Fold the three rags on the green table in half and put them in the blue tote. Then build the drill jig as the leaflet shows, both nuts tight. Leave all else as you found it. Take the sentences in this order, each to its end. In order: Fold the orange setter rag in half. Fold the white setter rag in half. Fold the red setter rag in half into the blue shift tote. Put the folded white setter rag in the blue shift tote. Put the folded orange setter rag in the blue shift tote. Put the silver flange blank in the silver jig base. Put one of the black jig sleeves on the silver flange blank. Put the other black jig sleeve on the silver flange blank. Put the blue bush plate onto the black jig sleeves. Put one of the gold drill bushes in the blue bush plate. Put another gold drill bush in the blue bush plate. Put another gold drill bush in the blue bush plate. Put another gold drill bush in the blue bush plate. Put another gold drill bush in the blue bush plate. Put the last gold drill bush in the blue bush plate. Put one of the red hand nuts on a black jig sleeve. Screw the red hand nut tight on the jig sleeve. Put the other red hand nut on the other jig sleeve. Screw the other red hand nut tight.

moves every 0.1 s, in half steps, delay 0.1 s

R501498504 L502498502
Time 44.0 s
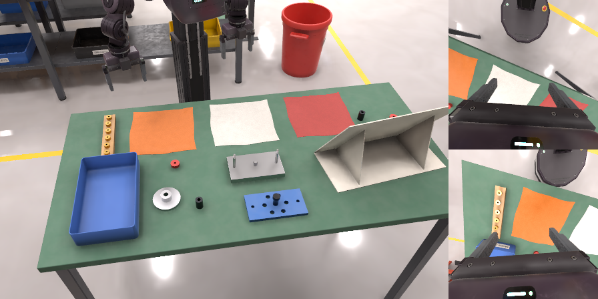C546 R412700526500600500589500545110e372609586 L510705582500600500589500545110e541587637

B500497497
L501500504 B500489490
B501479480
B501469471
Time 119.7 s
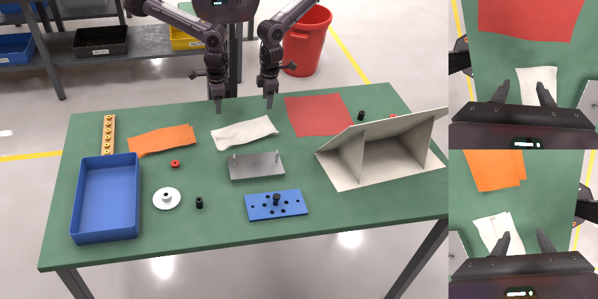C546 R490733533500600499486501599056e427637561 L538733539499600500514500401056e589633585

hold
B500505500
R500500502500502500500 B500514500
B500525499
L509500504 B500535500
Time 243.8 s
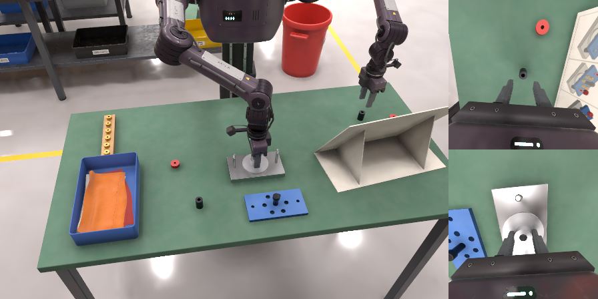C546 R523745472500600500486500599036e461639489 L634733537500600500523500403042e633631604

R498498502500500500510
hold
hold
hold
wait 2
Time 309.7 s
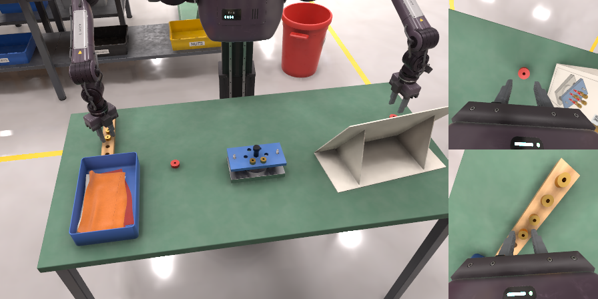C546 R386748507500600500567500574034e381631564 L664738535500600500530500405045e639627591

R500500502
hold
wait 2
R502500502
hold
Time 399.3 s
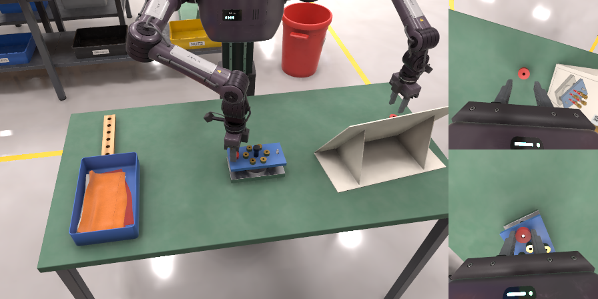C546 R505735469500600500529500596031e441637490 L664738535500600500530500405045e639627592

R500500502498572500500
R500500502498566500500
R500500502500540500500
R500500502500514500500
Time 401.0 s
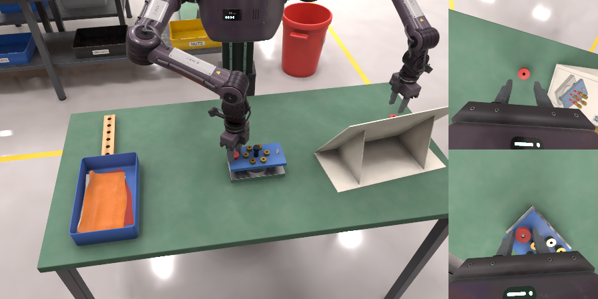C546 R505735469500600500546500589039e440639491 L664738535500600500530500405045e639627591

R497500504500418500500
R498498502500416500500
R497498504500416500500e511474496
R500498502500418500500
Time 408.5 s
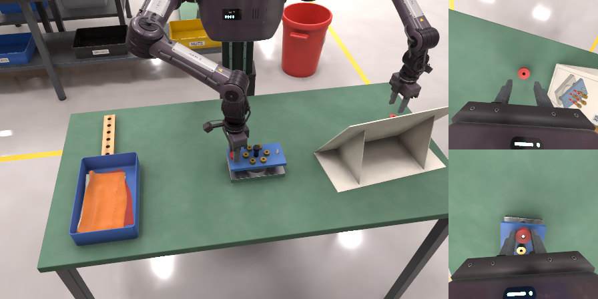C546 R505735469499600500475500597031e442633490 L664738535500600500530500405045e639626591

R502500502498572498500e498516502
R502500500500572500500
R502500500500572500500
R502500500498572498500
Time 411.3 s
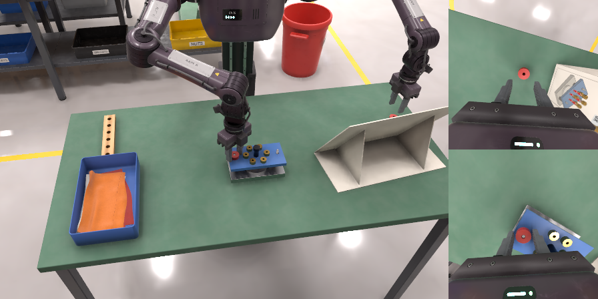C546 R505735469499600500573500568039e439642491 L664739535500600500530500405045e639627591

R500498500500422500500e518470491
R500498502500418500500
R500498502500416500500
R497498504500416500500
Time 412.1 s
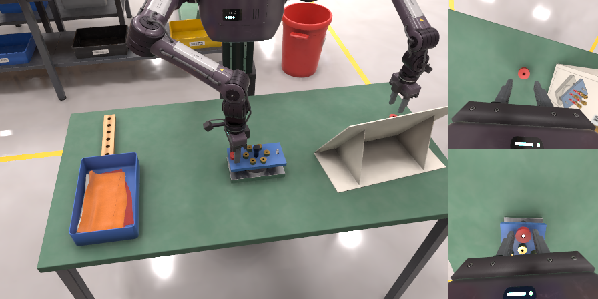C546 R505735469500600500467500594039e443632489 L664738535500600500530500405045e639627592

R498498502500416500500
R498498502500418500500
R497498504500440500500
R497498504500472500500
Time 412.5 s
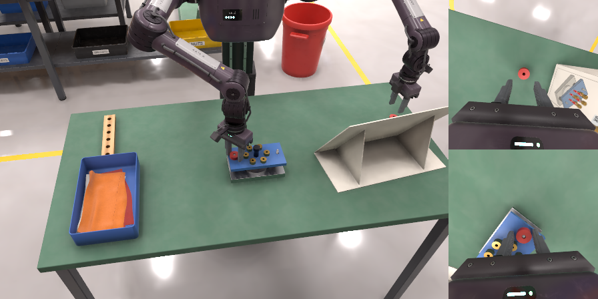C546 R505735469499600500417499556039e445627489 L664739535500600500530500405045e639627592

R498498502
R498500502498500498461
hold
R498498502500502500500
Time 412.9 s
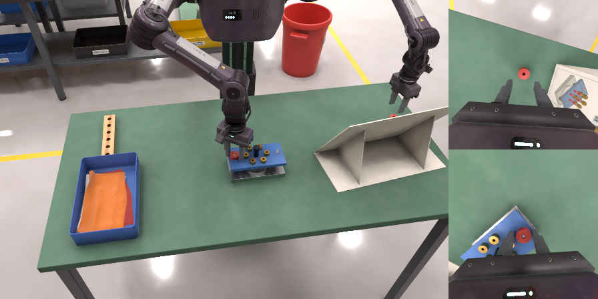C546 R505735469500600500411500545039e445626489 L664739535500600500530500405045e639627592

hold
hold
hold
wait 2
R500498502500530500500
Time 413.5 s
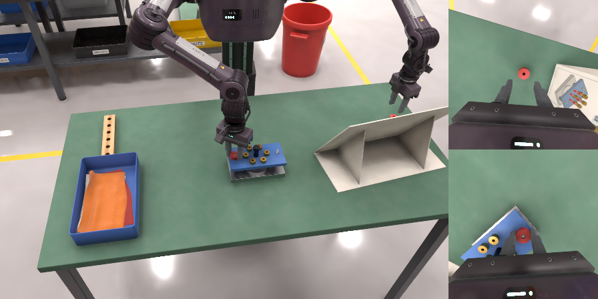C546 R505735469500600500411500546030e445626489 L664738535500600500530500405045e639627591

R500498502500560500500e498514498
R500498502500572500500
R500498502500572500500
R500498502500572500500
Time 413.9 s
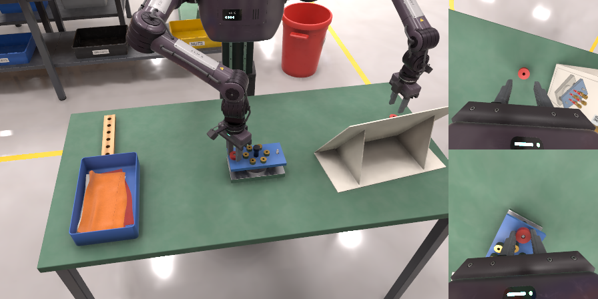C546 R505735469500600500438500578030e444629489 L664738535500600500530500405045e639627591

R500498502500572500500
R500498502500572500500e502516500
R500498502500574500500
R500498502500572500500
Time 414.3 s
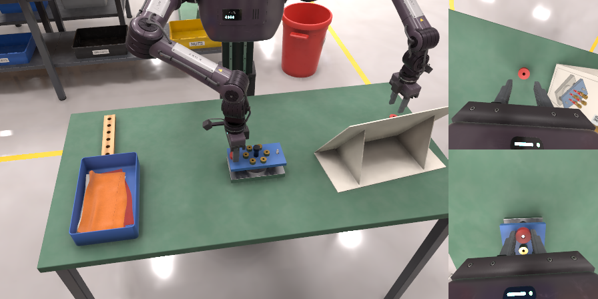C546 R505735469499600500488500599030e442633490 L664738535500600500530500405045e639627591

R500498502500572498500
R500498502500572498500
R500498500500572500500
R500498500500572500500e504514501
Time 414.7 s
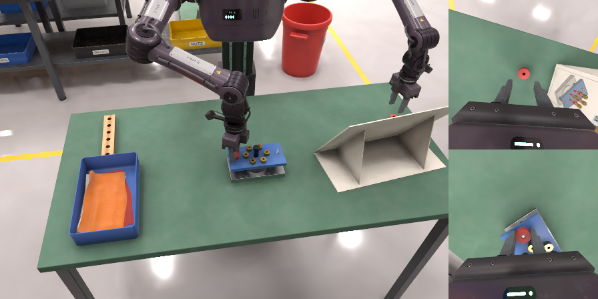C546 R505735469500600500542500591030e440638491 L664738535500600500530500405045e639626591

R500498500498566500500
R500498500498540500500
hold
R500498502500502498500
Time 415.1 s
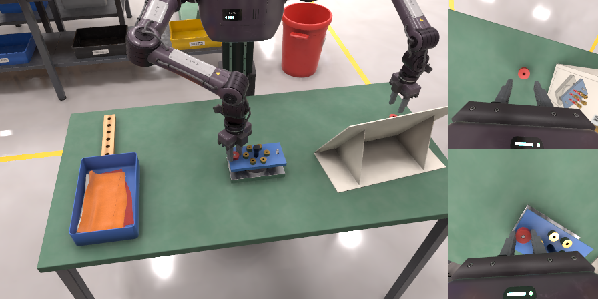C546 R505735469499600500573500568030e440641491 L664738535500600500530500405045e639627591

hold
hold
R500498502500500500510
R500498500500500500509
hold
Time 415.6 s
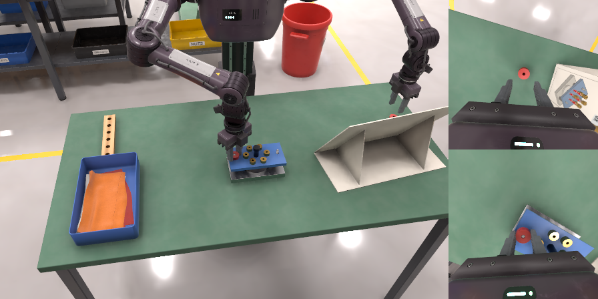C546 R505735469499600500574500568030e440641491 L664738535500600500530500405045e639627591

R500498500498498498500
hold
R495500503500500500500
R497500504500494500500
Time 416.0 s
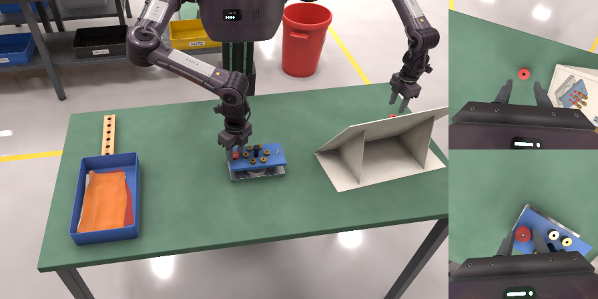C546 R505735469500600500573500568039e439641491 L665739535500600500530500405045e639627591

R497500504500464500500
R497498504500432500500
R497498504500418500500e511476494
R498498502500418500500
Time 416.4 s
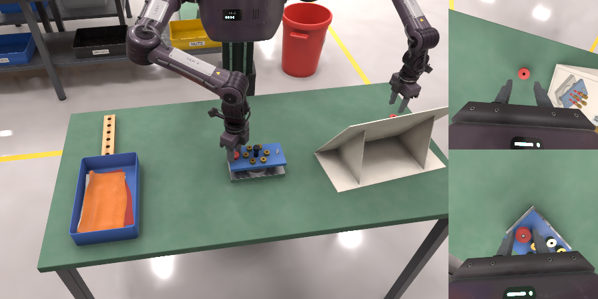C546 R505735469500600500545500589039e440640491 L664738535500600500531500405045e639627592

R498498502500418500500
R498500502500416500500
R499498504500416500500
R499498504500418500500e513474497
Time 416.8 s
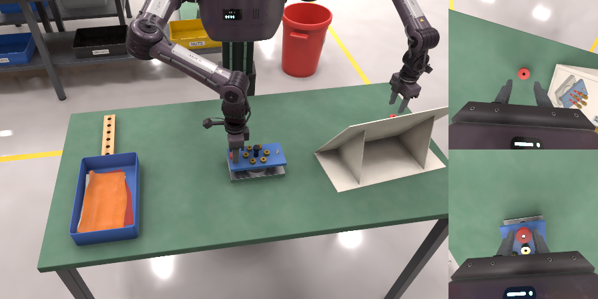C546 R505736469499600500483500599039e442635490 L664739535500600500530500405045e639626591

R498498502500416500500
R498498500500416498500
R498498502500416498500
R497500504498424500500e517474497
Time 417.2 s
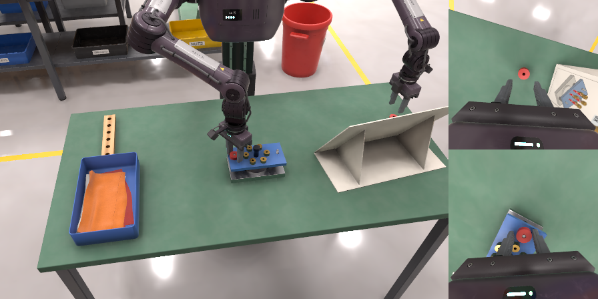C546 R505735469500600501427500569039e444630489 L664739535500600500530500405045e639627592

R497498504498454500500
R498498502500484500500
hold
R498500502500500500461
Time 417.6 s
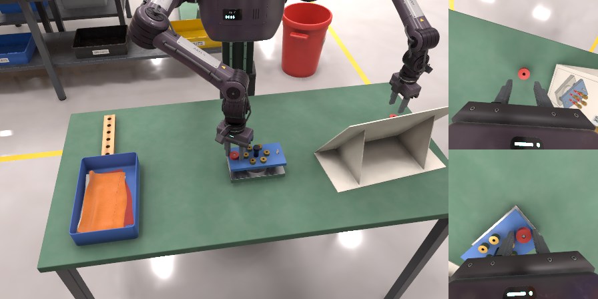C546 R505735469500600500411500545039e445626489 L664739535500600500530500405045e639627591

hold
hold
hold
hold
hold
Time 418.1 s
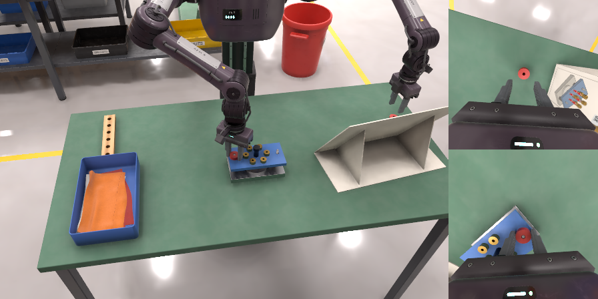C546 R505735469499600500411499545031e446626489 L664738535500600500530500405045e639627591

hold
hold
R500498502500530498500
R500498502500562498500
R500498502498572500500
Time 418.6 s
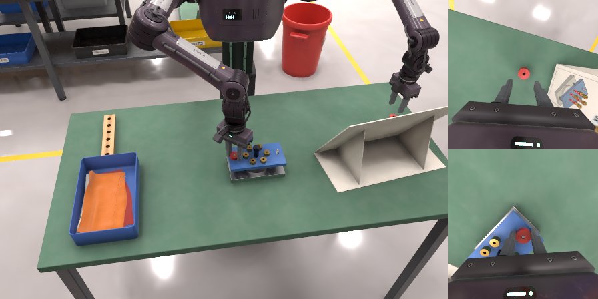C546 R505735469500600500419499558031e445627489 L664739535500600500530500405045e639627591

R500498502498570500500
R500498502500552498500
R500498502500534498500
R500498500500526500500
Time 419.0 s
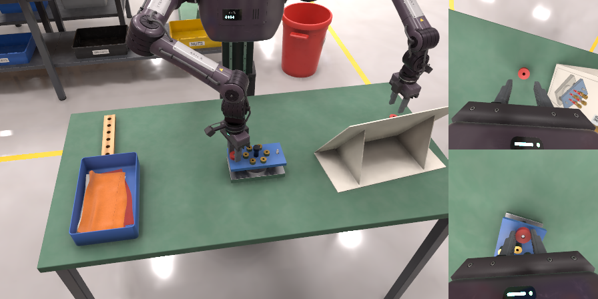C546 R505735469500600500451500587031e443631489 L664738535500600500530500405045e639627591

R498498500500526500500
R498498500498524500500e504502499
R498498500498528500500
R498498500498546500500
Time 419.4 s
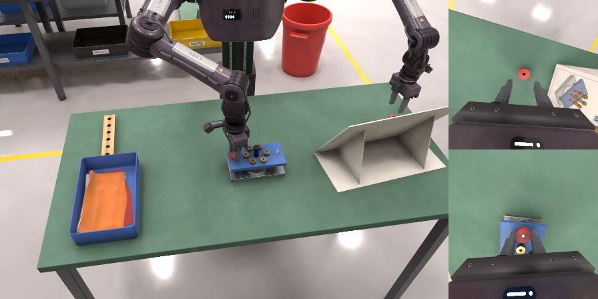C546 R505735469500600500469500595029e442633490 L664738535500600500530500405045e639626591

R498498500500560500500
R498498502500486500500
hold
hold
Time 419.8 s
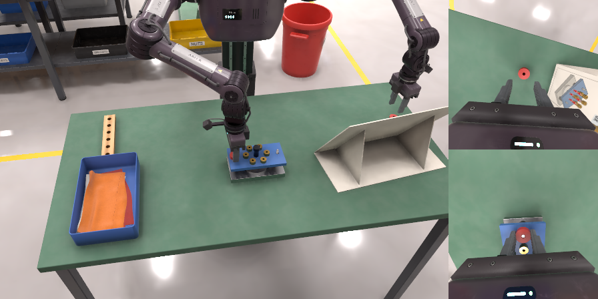C546 R505735469500600500477500597029e442634490 L664738535500600500530500405045e639626591

hold
hold
R498498502500506500500
R498498502500514500500
R498498502500518500500
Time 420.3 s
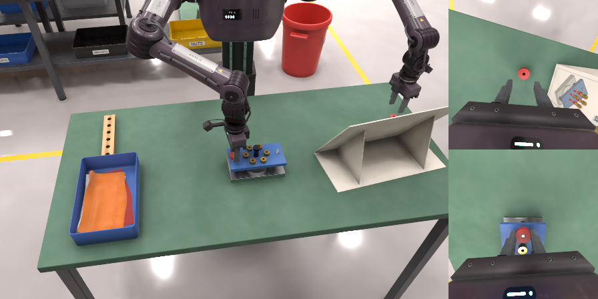C546 R505735469500600500477500597029e442634490 L664739535500600500530500405045e639626591

R498498502500520500500
R498498502500520500500
R498498502500518500500
R498498502500516500500
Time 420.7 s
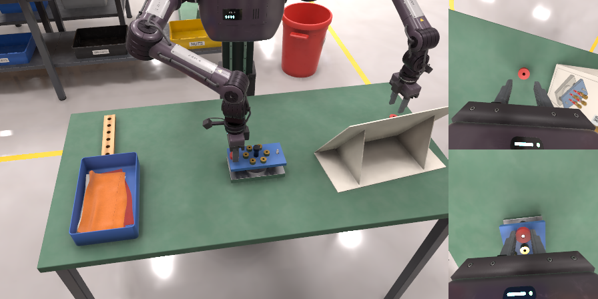C546 R505735469500600500490500599029e441635490 L664739535500600500530500405045e639626591

R498498502500512500500e504494499
R498498502500508500500
R498498502500508500500
R498498502500510500500
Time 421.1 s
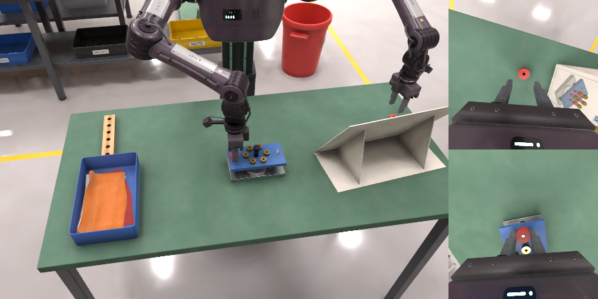C546 R505735469500600500497500600029e441635490 L664739535500600500531500405045e639627591

R498498502500510500500
R498498502500508500500
R498498502500508500500
R498498502500510500500
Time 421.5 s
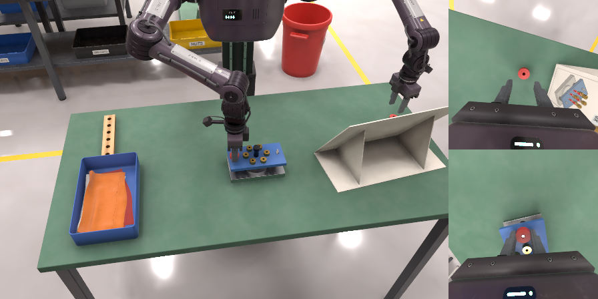C546 R505735469500600500501500600029e441635490 L664738535500600500530500405045e639627591

R498498502500510500500
R498498502500510500500
R498498502500510500500
R498498502500510500500
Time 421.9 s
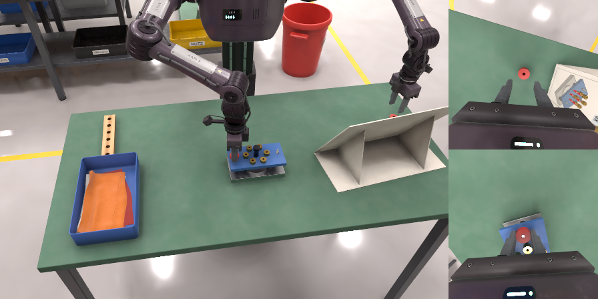C546 R505735469500600500506500600029e441636490 L664739535500600500530500405045e639627591

R500498502500510500500
R500498502500510500500
R500498502500510500500
R498498502500510500500
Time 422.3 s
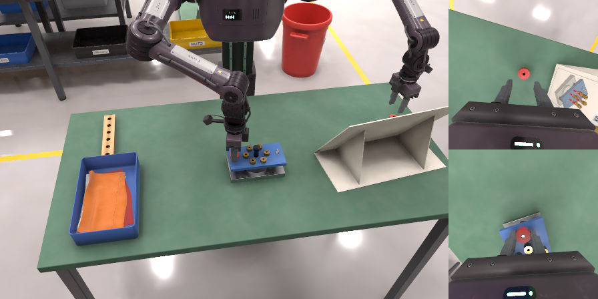C546 R505735469500600500510500599029e441636490 L664738535500600500530500405045e639627591

R498498502500510500500
R498498502500510500500
R498498502500510500500
R498498502500510500500
